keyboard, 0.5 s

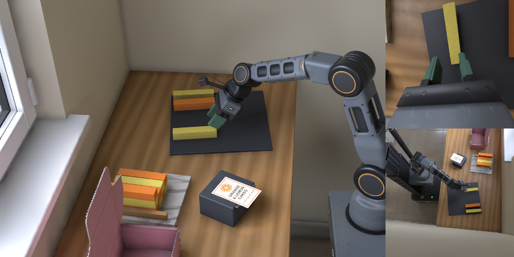R 1 1211 1594, -56 83 -2, -4 0 100, 38. Camera 1292, -3 61 79, 100 6 0

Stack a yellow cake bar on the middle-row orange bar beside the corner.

> d2 f5 w11
